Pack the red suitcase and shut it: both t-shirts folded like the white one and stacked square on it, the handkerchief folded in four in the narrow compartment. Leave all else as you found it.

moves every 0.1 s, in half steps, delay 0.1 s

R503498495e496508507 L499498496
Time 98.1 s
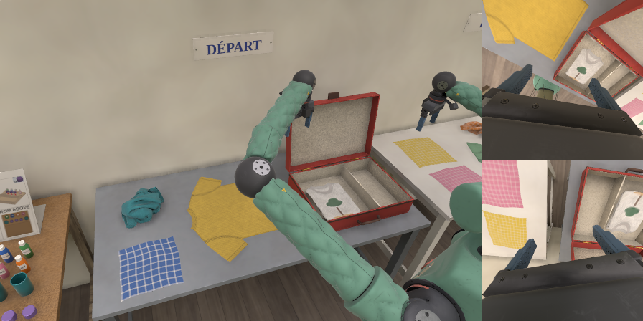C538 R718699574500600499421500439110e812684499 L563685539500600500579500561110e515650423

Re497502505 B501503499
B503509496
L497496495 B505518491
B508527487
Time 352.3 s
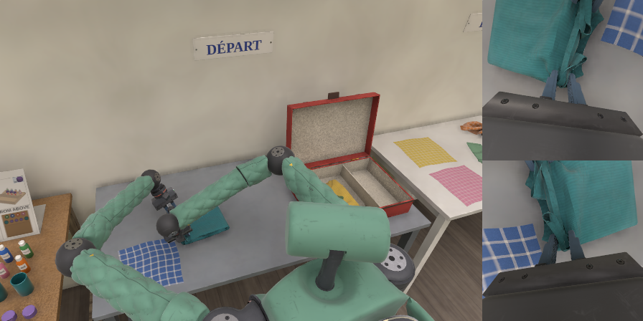C538 R444788484512588546588469535023e548698504 L430788512544588480417531454020e382711402

R471502485491496520500 L471500485491504520500
R465498481491496520500 L463498481491504522500
R464500479489496520500 L463500481491504522500
R465494481489496520506 L465494481491504520505
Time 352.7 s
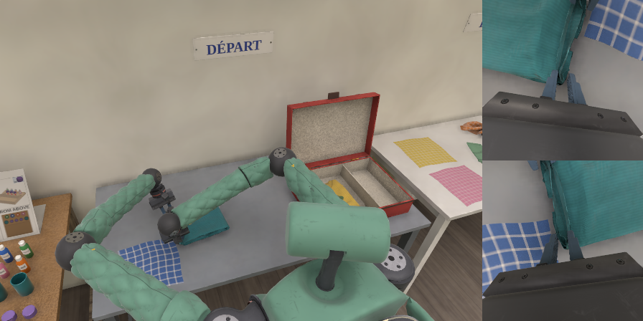C538 R438789481500591541591482539020e549700505 L424789510532591474412517455020e382707403

R480480487494496515500 L478478489493504513500
R496460489498498510514 L492458498496502507511
R509438490496498507500e504498501 L502440507498502508500e515476524
R519426490497498505508e524474510 L507424514498502508507e518468529
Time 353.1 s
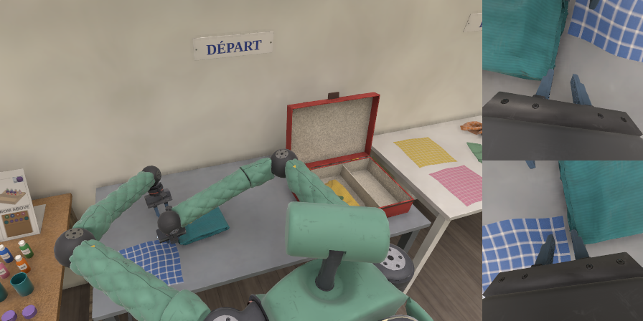C538 R433786478489592537591494541034e551701506 L419785508522592468410506456035e382703403

R536426494497498505500e538464515 L523424526497502505500e529474544
R551436500499500506507 L537436534497500503507e535482552
R563448513497500505500 L550448539499500506500e540488557
R567454520497498503505 L559454539501502506505e542488557
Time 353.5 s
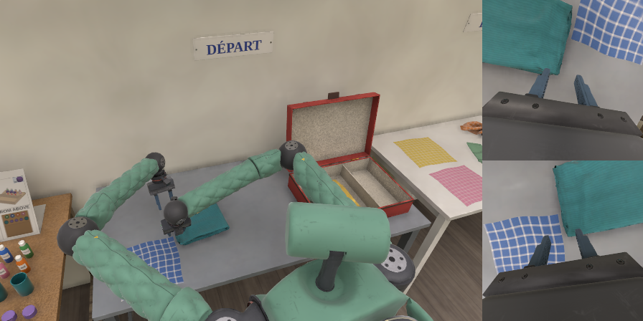C538 R441770477484593534591500542049e564692511 L424770514517593467410501457049e388694411

R572464525497498503500 L567464537501502506500e544488556
R570474527 L569472531501500504500e543496553
R559482527500500502500 L560482523501500504500e537502544
R542488520500500502500 L544490515
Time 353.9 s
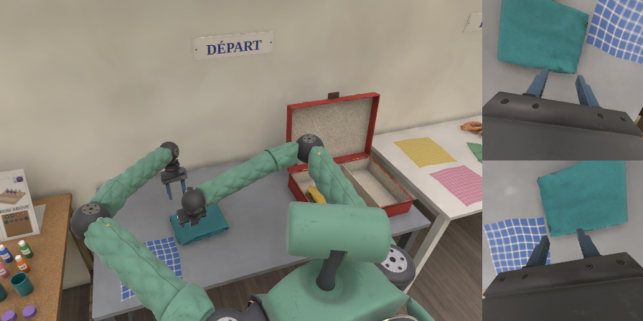C538 R455763483482593533590503543054e580689515 L437763521513594467409497458054e395690420

R522496511 L523496508501500502500
R508498502500500500503 L508498502502500500503
L502496499
hold
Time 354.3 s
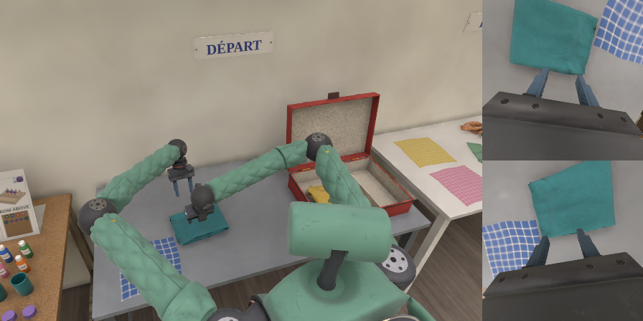C538 R459763485481593532590503543054e584689516 L441763523512594468409497458054e396690421

hold
hold
hold
hold
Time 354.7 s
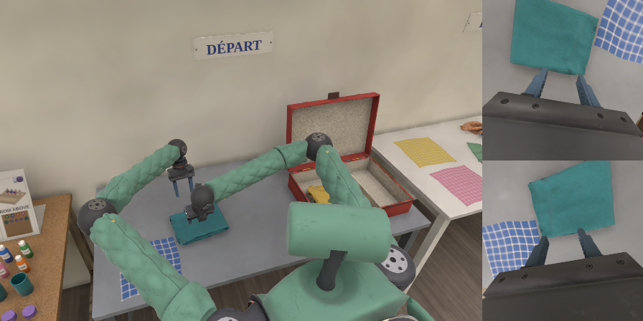C538 R460763485481593533590503543057e584689516 L442763523512594468409497458057e396690421

R500498498
hold
hold
hold
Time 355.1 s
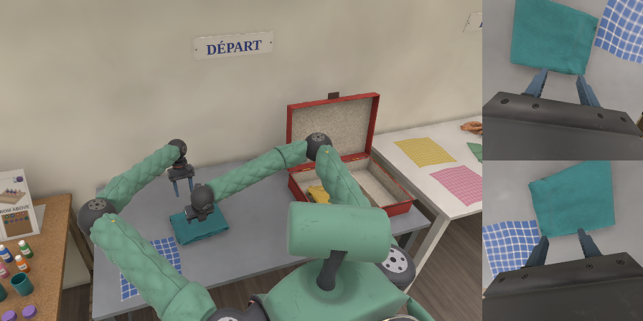C538 R459763485481593533590503543057e584689516 L442763523512594468409497458057e396690421

hold
L503496497
hold
L502496499
hold
R504498501 L506498499
R515506508 L518506504500500502500
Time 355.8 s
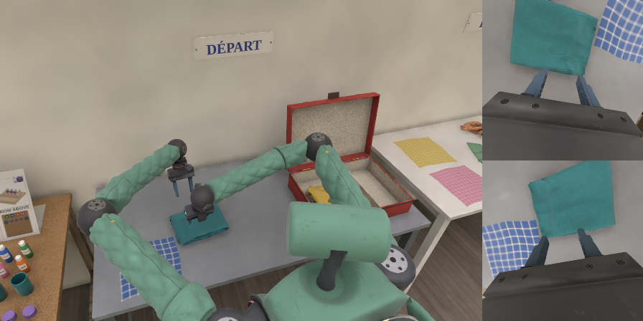C538 R459763485481593533590503543057e584689516 L442763523512594468409497458057e396690421

R529518517498500501500 L533516510
R546532530497500503500 L554530517497502503500e542526549
R557540536497500503500 L567540520e552528560
R562546540497498503500 L575546522497500503500e557530561
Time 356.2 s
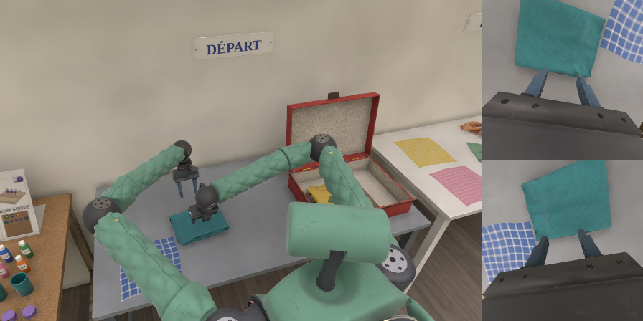C538 R466768490480593531590505543057e595693518 L450768526510594467409495459057e402693428

R562546540497498503500e572538507 L571546521497500505500
R559542537497500505500e573532505 L569542523
R559542537 L569542521497500503500
R548536530498500501500 L556536515
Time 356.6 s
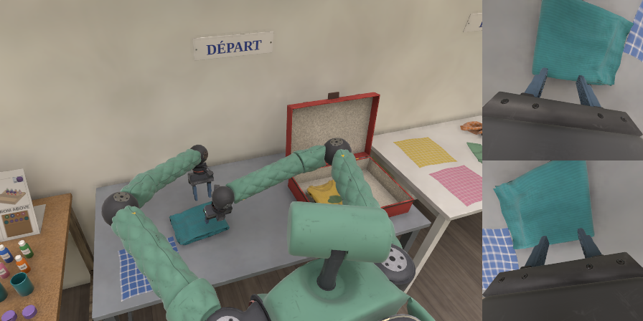C538 R479778499477593529590509544057e611699519 L465778531508593464409492459057e412697438

R534524521498498501500 L541528510500502502500
R516510510 L518510504
L506500499500500500500
hold
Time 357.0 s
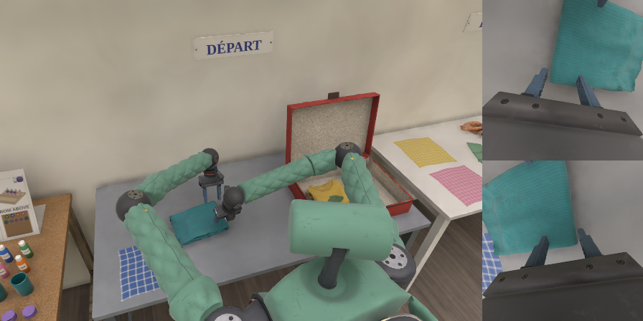C538 R485783503475593527589510544057e617702519 L472783533506593463409490460057e416700441

hold
R500498498 L499498498
hold
L499498498
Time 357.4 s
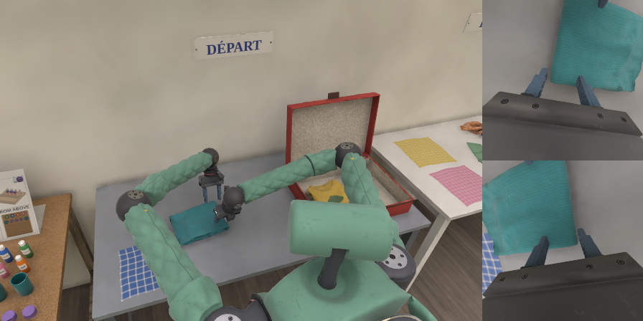C538 R485783503476593528589510544057e617702519 L472783533506593463409490459057e416700442

R499498496 L497498495
hold
hold
hold
